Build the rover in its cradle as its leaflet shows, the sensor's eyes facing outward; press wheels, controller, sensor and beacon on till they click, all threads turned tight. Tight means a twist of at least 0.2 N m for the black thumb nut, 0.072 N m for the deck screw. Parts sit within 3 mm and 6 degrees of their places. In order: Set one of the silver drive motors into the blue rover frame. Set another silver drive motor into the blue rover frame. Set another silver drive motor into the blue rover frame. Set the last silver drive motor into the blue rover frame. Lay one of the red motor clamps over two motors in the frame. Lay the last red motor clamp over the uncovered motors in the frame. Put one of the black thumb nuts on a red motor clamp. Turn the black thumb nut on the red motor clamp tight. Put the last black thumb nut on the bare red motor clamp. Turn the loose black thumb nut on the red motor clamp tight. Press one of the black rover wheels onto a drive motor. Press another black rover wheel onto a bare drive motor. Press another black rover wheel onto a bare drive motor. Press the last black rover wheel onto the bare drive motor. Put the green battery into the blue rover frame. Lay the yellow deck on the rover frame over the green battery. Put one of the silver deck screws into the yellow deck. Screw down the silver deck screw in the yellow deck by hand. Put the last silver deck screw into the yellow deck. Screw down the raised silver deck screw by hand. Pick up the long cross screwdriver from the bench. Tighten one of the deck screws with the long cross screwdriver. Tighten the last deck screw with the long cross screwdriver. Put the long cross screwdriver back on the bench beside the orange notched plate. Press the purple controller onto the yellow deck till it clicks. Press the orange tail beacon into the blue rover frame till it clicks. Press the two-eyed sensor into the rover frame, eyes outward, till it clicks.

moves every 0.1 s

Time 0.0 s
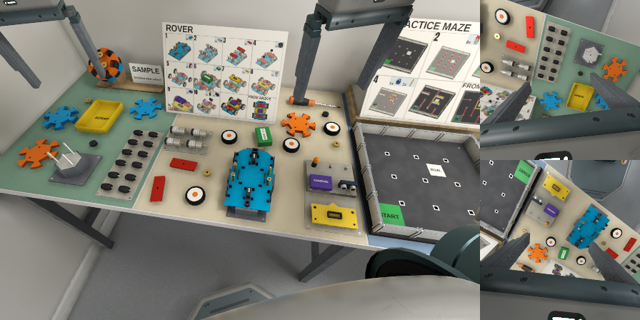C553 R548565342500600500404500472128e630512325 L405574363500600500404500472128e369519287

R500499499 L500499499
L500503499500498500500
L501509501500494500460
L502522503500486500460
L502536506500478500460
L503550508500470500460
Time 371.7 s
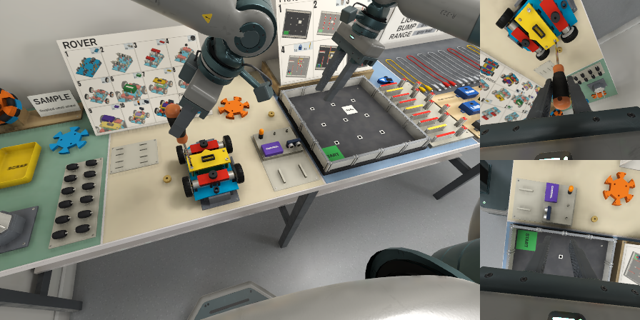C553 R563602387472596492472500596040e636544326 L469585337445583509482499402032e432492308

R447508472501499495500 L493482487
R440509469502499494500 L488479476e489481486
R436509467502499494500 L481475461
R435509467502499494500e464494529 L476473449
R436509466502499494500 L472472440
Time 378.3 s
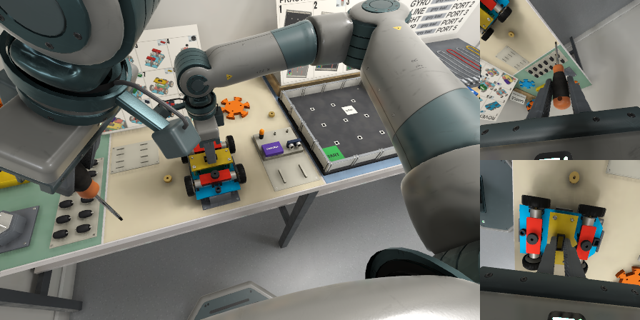C553 R482625346501600501471499596016e565546358 L447561289446583509482499402032e409466277

R501499499
R501498499500500500500
R501497500
hold
R501497500
R501497501
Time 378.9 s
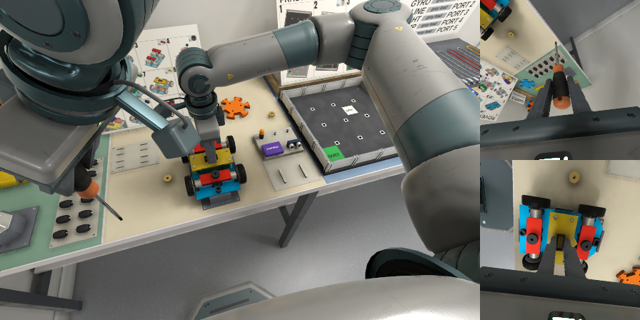C553 R483625346500600501471500596016e565546358 L447561289446583509482499402032e409466277

hold
hold
hold
hold
R500496499
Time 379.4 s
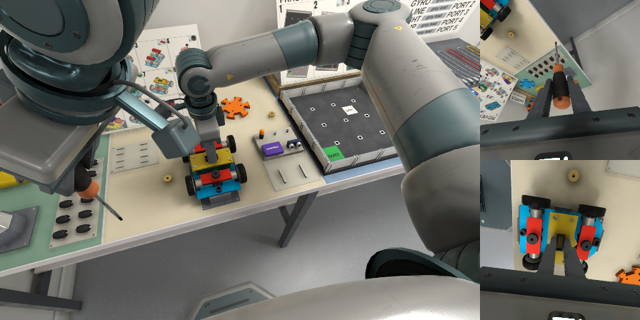C553 R483625346501600502472499596016e565546358 L447561289446583509482499402032e409466277

hold
hold
R500496500
R500497500501500500500
R500498499501500499500
R500499499502500499500
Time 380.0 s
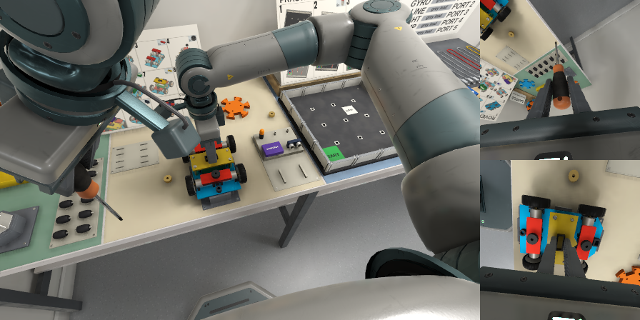C553 R483625346501600502472499596016e565546358 L447561289446583509481499402032e409466277

R500500499
R500500499501500499500
R500500499
R500501499501500500500
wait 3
R501501499501500500510
hold
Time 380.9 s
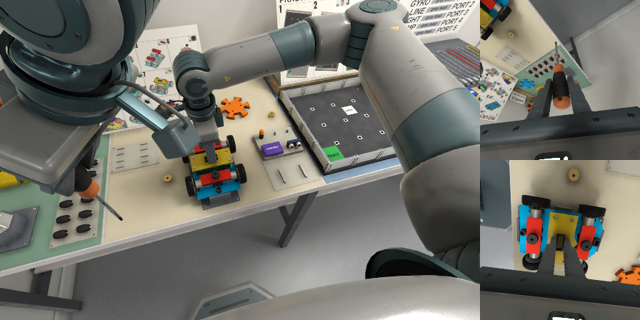C553 R483626346502600503472498596016e564546358 L447561289446583509481499402032e409466277

hold
hold
hold
hold
R500499498
R500496498
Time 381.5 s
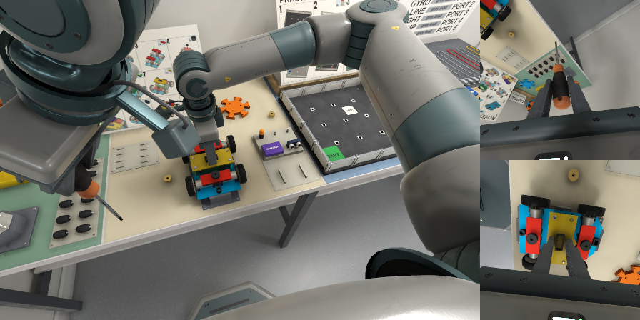C553 R483626346502600504472497596026e564546358 L447561289446583509482499402032e409466277

R500490498
R500482499
R503474501
R508468505
R516463513e519476497 L502501502500499500500
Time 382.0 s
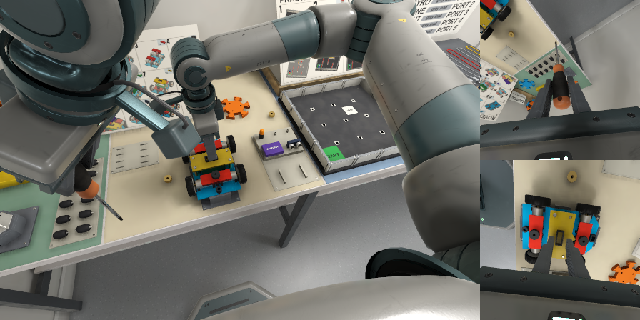C553 R484619347502600504472497596026e565542358 L447561289446583509482499402032e409466277

R526459522499500500500 L505503507500498500500
R535456530 L510508518500496500500
R542455536499500501500 L516515531501493500500
R545454539499500501500 L523521544501490500500
R547453540 L527526552501488500500e531526541
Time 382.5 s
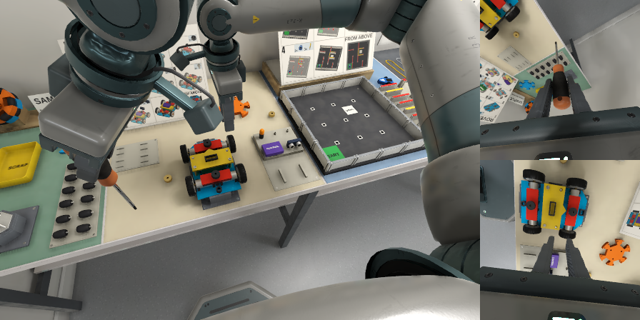C553 R497601359501600503472498596026e581532355 L452565298445583505489499401032e414470285

R547453540499500500500 L529528557501487500500e534529542
R547452540499500500500 L529529559501487500500e536531541
R547452539499500500500 L530529560501487500500e537534539
R546453539 L530529560501487500500e538537537
R544454538 L528529556501488500500e537538534
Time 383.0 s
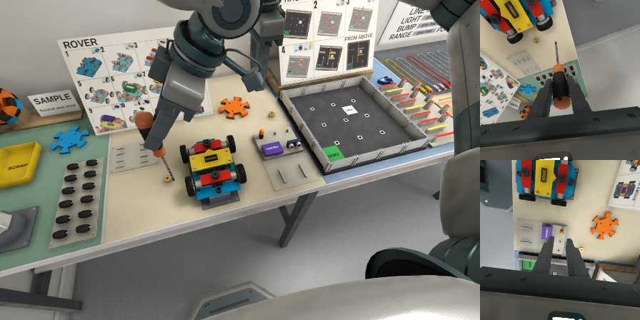C553 R516582376500600501472499596026e596525349 L463577322445583494508498400032e429483301

R542456537500500500500 L524528550502489500500
R536462531 L519524538502492500500
R527472522500500500500 L512519525502495500500
R517481513 L506512512
hold
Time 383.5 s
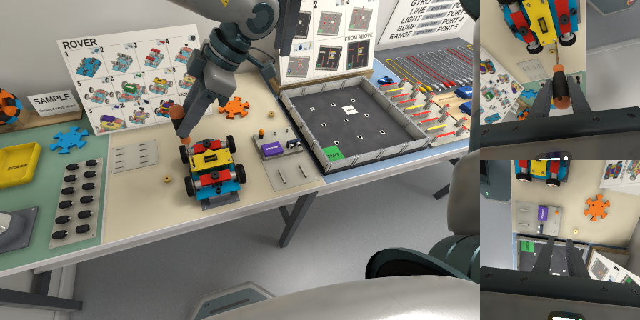C553 R529569388500600500471500596026e601521346 L471586337445583489519499402032e438494310

L500501501
L500499500500500500500
hold
R499499499500500500500
hold
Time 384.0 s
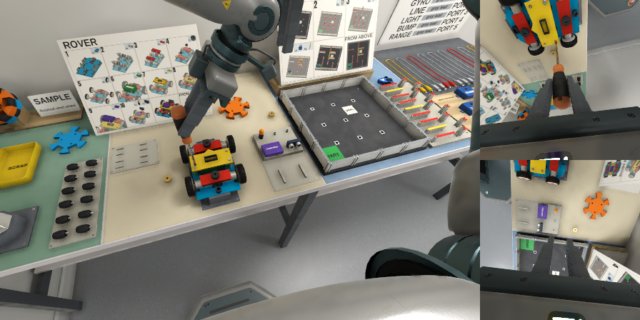C553 R530568389500600500472500596026e601520346 L471587338445583489519499402032e439495310

L499500498500500501500
L499501497500500502500
hold
hold
L499499499
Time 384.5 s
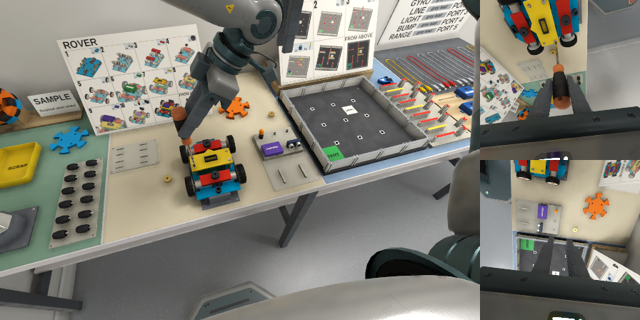C553 R530568389500600500472500596026e601520346 L471587337444582489519500402032e440495310

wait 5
L499499498
hold
hold
L498498499
L498498499501499500500
hold
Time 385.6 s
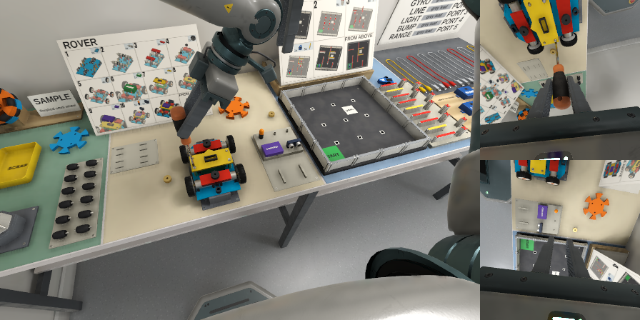C553 R530568389500600500472500596026e601520346 L470587337444582489520500402032e440495310

hold
hold
L500501498500501500500
L501503498
L501506498
L500507499
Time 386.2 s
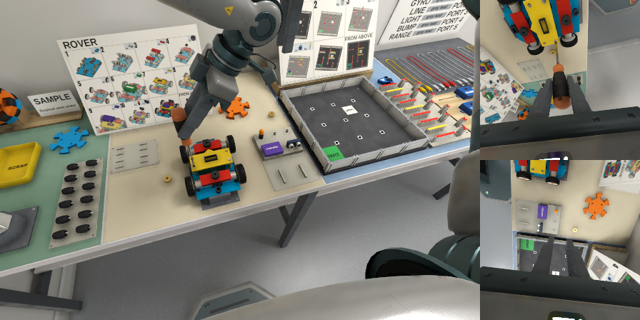C553 R530568389500600500472500596026e601520346 L471588337444582489519500402032e440495311

hold
hold
hold
hold
L499504499500507499500
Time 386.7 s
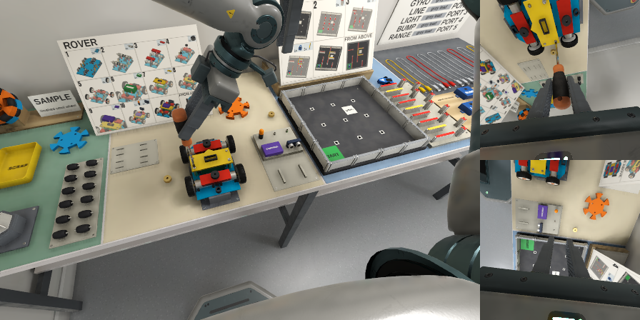C553 R530568389500600500472500596026e601521346 L471589338443582489519500402032e440496311

L499504499500515499500
L499504499500526499500
L499504499500534499500e492491494
L499504500499540499500e488490493
L499504500499542499500e483490493
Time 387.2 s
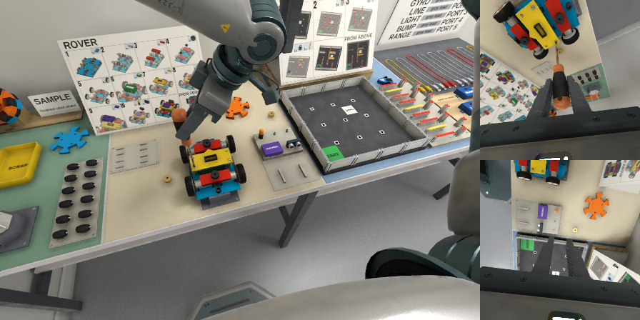C553 R530568389500600500472500596026e601521346 L471589338443582509485501401032e438492309

L499504500499543500500e478492493
L499504500499543499500e473494493
L500504500499543500500e468496493
L500504500499544500500e463498492
L501505499499544500500e458500491
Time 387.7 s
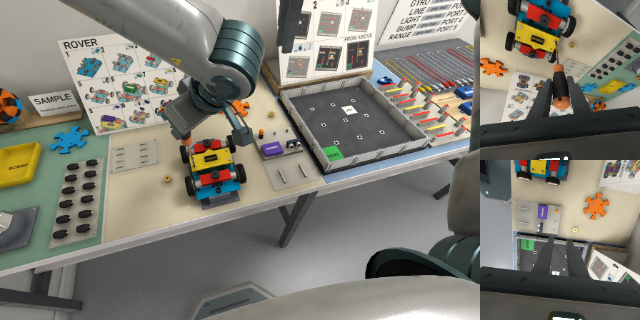C553 R530568389500600500472500596026e601521347 L471589339458581541431501427032e428488305

L501505499498544500500e452503490
L501505499498543500500e447507489
L501504498498543500500e442509486
R500499499 L501504498498544500500e438512482
L501503497498543500500e437514479
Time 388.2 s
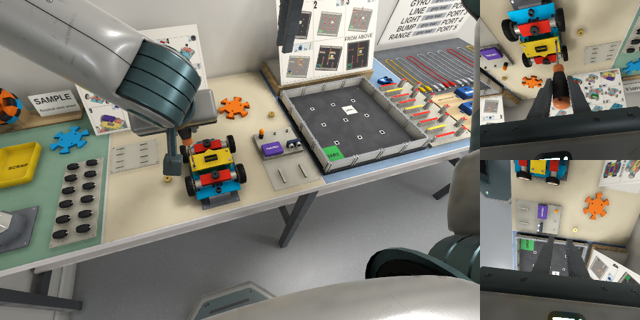C553 R530568389500600500472500596026e601521346 L471589339488581557402500480032e408489299

L501503497498537500500
L500503497498530500500
L500503497499519500500
L500503497499511500500
hold
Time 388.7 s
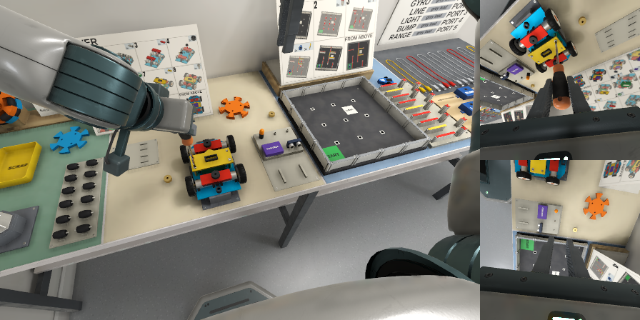C553 R531568389500600500472500596026e602521346 L472589339510581558401500517032e392493292

hold
hold
hold
L500503498498491500500e514497507
L499502498498483500500
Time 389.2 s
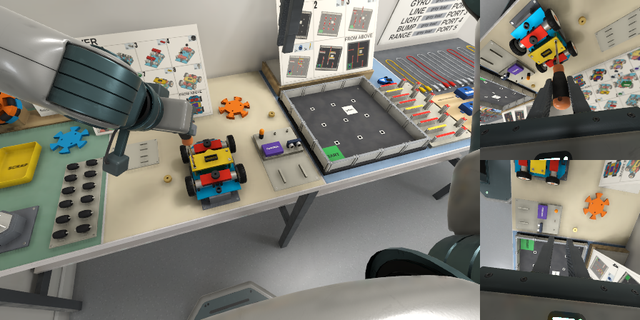C553 R531568389500600500472500596026e602521346 L472589339508581558401500514032e392492292

L500501498498482500500
L500500498499487500500
L500498497499493500500
L499495497499494499500
L499493497499491499500
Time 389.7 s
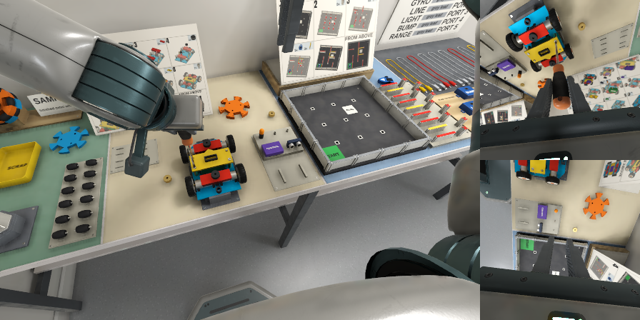C553 R531567389500600500472500596026e602520346 L472588338499582557400499499032e400490295

L499491498500485499500
L499492498500476500500
L499493498501468500500e545489513
L499496498501462500500e553490515
L499496499502459500500e553493515
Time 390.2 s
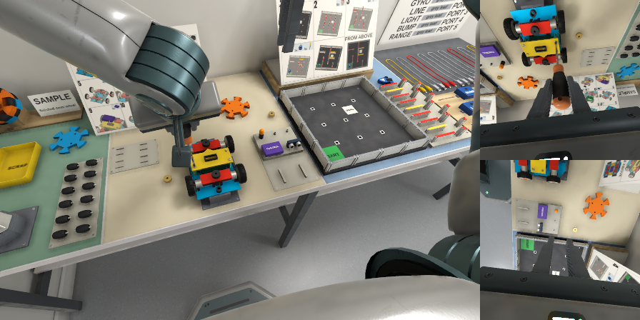C553 R531568389500600500472500596026e601520346 L471587338478583551408499461032e413486299

L498497499502459500500e549498514
L498497498502459500500
L498499497502459500500
L499500497501459500500
L499500497501460500500
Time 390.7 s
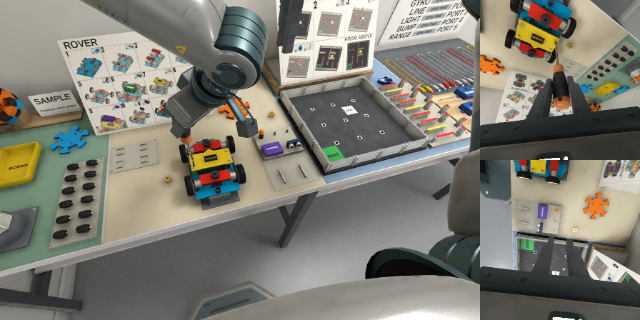C553 R530568389500600500472500596026e601521346 L471587338452582531445500416032e431487304

L500499498501460500500
L499499497500460500500e524512509
L500499497500462500500
L500499498500472500500
L500499498
